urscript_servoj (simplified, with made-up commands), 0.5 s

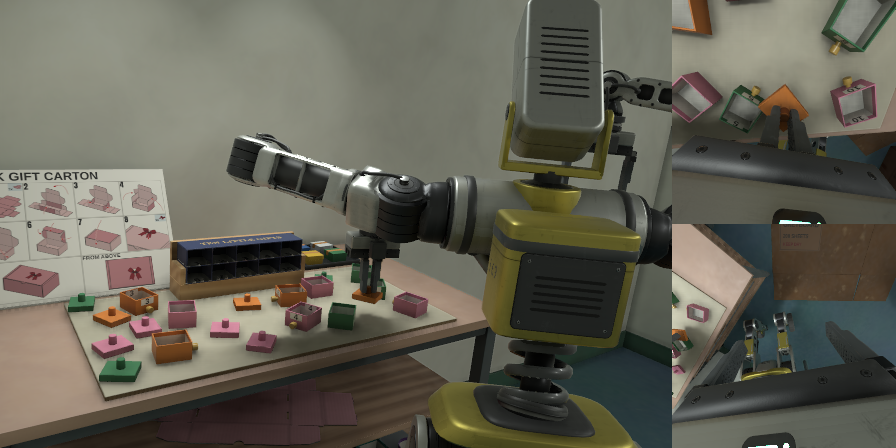R joints 148 45 -116 106 -48 97 -125, 352 -197 342, 0 0 -100, 0 -100 0, 110. L joints 114 69 -122 133 -91 77 -99, 315 255 81, 0 0 -100, 33 -95 0, 12. Torso joints 362. Base. Camera -832 280 490, 97 5 -23, 7 -99 9
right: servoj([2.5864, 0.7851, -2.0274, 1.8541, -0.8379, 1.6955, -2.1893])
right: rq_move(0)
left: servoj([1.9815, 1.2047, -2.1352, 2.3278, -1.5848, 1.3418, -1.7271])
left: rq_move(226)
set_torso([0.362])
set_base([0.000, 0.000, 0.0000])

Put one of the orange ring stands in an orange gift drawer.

left: servoj([2.0192, 1.4902, -2.0845, 2.0902, -1.5737, 1.4981, -1.6918])
left: rq_move(255)
set_base([0.000, 0.000, 0.0002])
